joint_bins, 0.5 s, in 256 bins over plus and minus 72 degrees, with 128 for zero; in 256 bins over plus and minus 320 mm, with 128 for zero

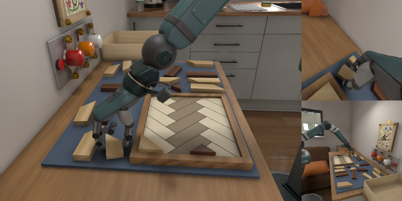R joints 2 51 84 6 5, 743 -1 31, 3 5 -100, 99 -10 3, 23, tips 15 20 125, 15 72 126, 6 44 74. Torso joints 578. Base. Camera 773 446 382, -24 -85 -48, -96 28 -2

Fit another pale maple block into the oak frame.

128 123 131 130 128 19 128 130 127 128 126 128 128 128 126 128 128 128 128
